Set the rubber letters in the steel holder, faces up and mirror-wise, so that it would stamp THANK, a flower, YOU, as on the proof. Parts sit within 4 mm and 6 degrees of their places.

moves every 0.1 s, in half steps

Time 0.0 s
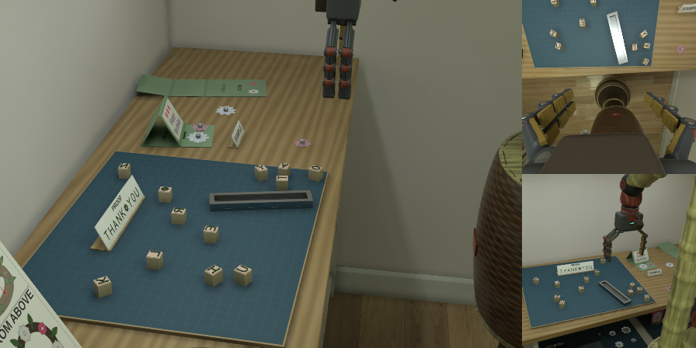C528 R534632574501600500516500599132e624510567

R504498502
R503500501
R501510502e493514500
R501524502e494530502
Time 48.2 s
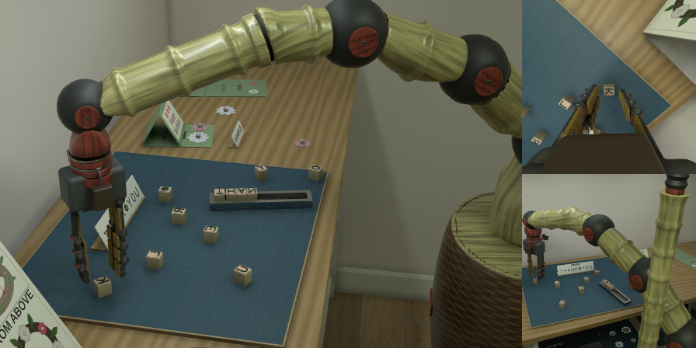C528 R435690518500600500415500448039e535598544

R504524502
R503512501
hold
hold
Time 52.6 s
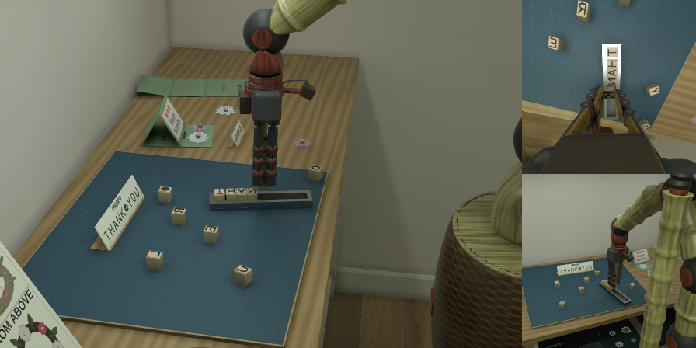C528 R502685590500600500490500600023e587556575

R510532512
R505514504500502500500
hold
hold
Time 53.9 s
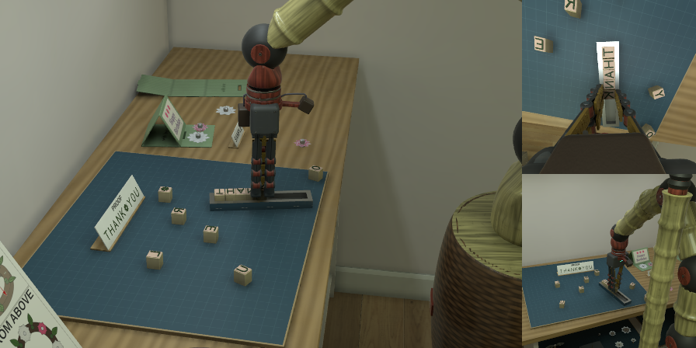C528 R500691591500600500492500600023e583558576

R502508503
R502508503
R501508502
R501508502
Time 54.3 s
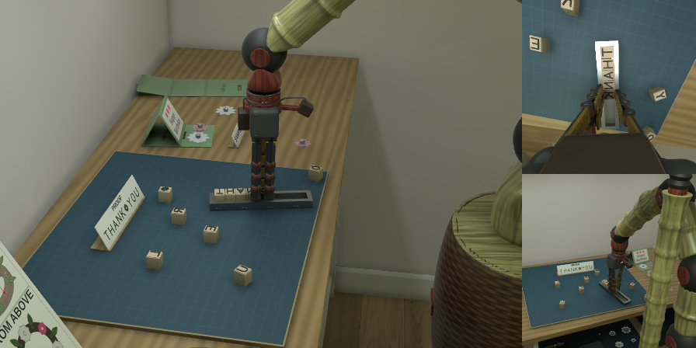C528 R500693591500600500492500600023e582559576

R501510502
R501498502
hold
hold
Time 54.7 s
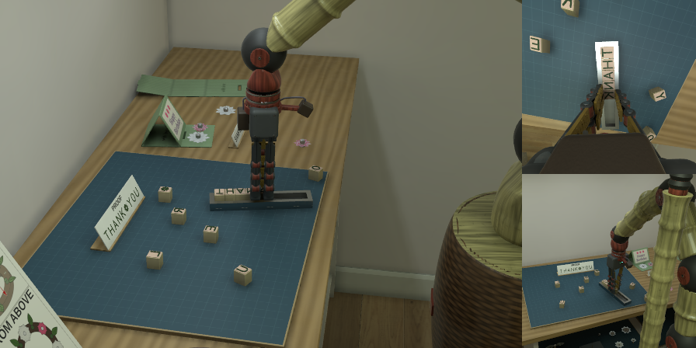C528 R500693591500600500492500600023e582559576

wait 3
R504498502500500500510
R504498502500500500509
hold
hold
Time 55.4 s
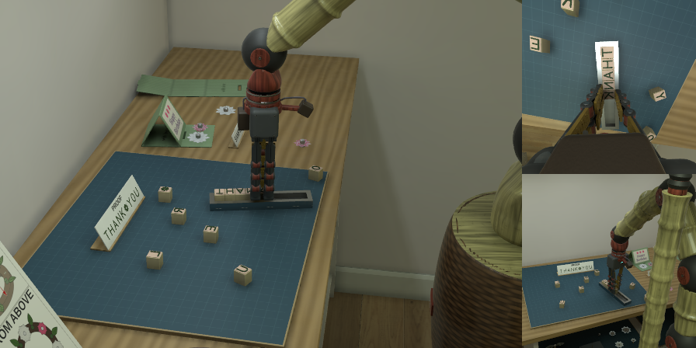C528 R500693591500600500492500600024e582559576

hold
hold
R503490501
R503478501
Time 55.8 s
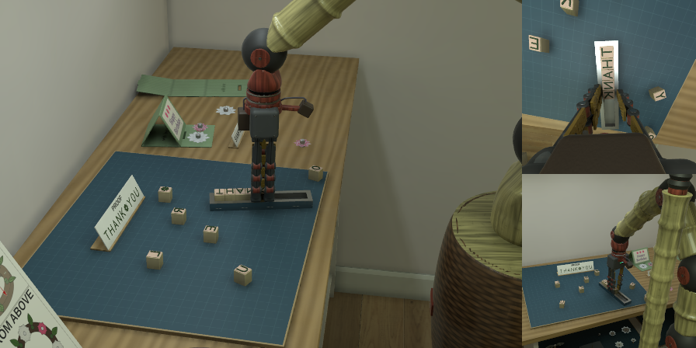C528 R501693591500600500492500600032e582559576

R489468502500490500512
R467464505500472500500
R440466506500450500500
R419476508500430500500
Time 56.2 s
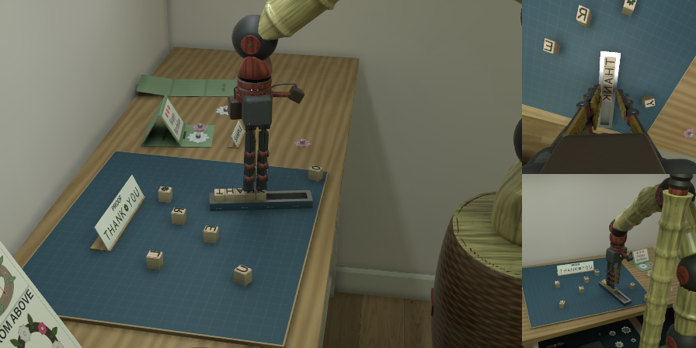C528 R494686592500600500474500597033e580559577

R405484508500420500500
R401490510500416500500
R401492510501414502500
R403496509501414502500
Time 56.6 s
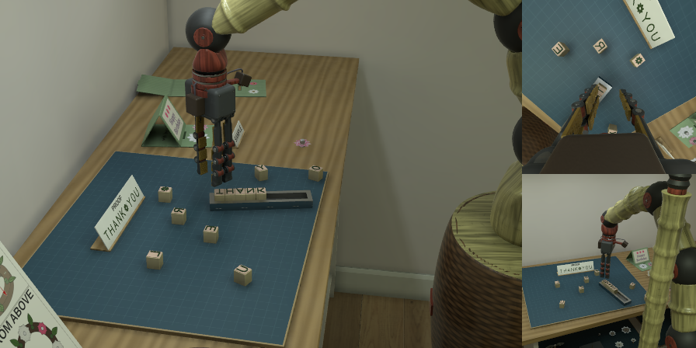C528 R474685594501600500425501566044e565567579

R409500507501418502500
R421504507499430503500
R440506506501446504500
R463506505501464504500
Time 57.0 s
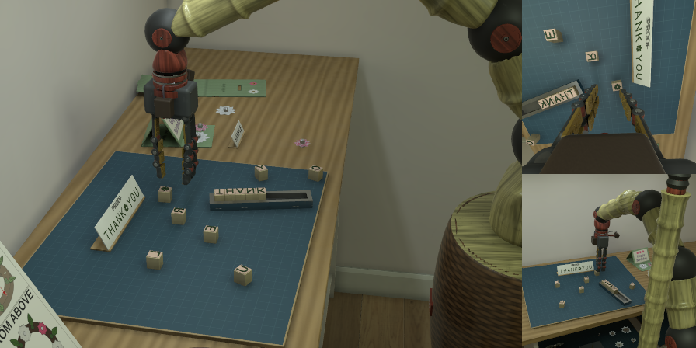C528 R457686595501600500402501522044e553576580

R482502502501480502500
R496500501
hold
hold
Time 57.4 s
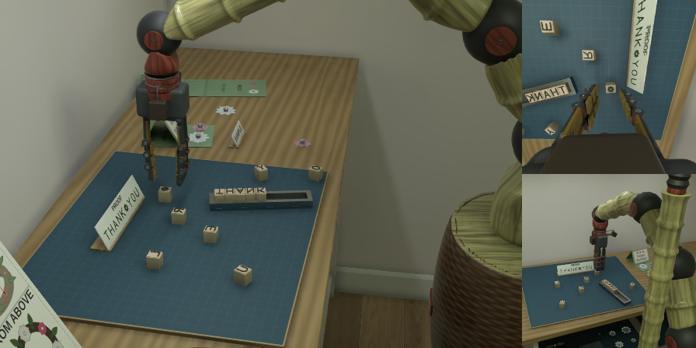C528 R454687595500600500401500513044e551578580

hold
hold
R498508501498500501492
R496518501
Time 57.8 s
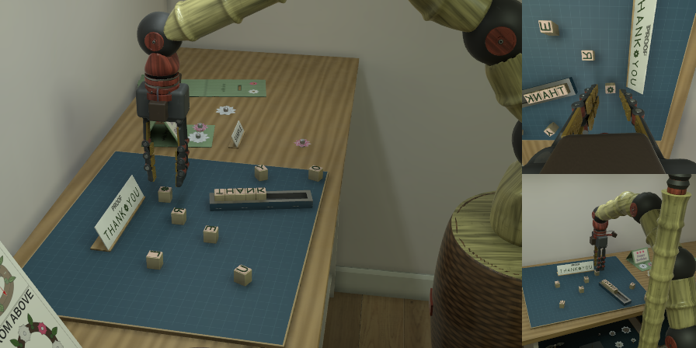C528 R453688595500600500401500513044e550578580

R497530499
R500532500
R503526501
R503512501501500502500
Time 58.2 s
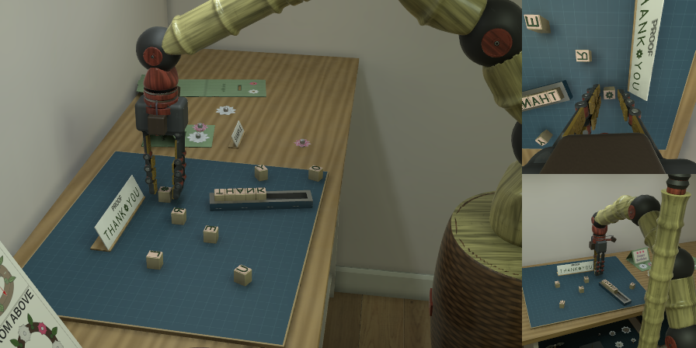C528 R453694595500600500401500513036e548581581

hold
hold
R502496503
R502498503500500500484
